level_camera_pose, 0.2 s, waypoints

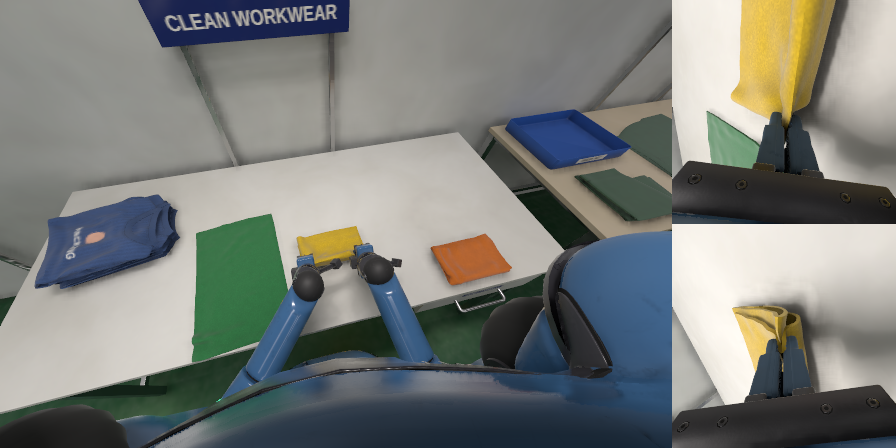R 76 726 381, -13 77 62, 16 64 -75, 8. L -97 727 344, -14 77 62, 16 64 -75, 8. Base. Head -12 55. Camera 1596, 0 82 57, 100 0 0
R519682345487577562516564425008 L476682336486577562516564425008 B500500500 E500500

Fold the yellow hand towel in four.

R521686336487578561516563424005 L477686327486574566515568428005
